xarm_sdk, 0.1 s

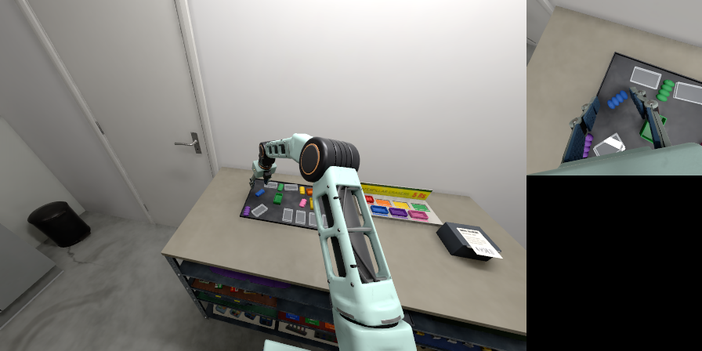R 706 303 79, 33 22 -92, 57 -82 1, 68. Base. Camera 6 151 665, 79 15 -60, 18 -98 0
arm.set_servo_cartesian([705.7, 303.2, 78.7, 179.5, -23.6, 35.1])
arm.set_gripper_position(420)
base.move(0.0, 0.0, 0.0)

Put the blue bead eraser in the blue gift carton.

arm.set_servo_cartesian([707.5, 302.0, 74.1, 180.0, -21.6, 50.1])
base.move(0.0, 0.1, 0.0)
